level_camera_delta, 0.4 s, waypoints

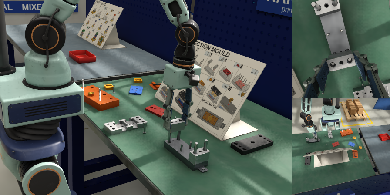R 130 452 909, 0 100 0, -84 0 -54, 57. Base. Camera 548, 3 39 92, 100 -8 0

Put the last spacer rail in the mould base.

R500511500500500500490 B500500500
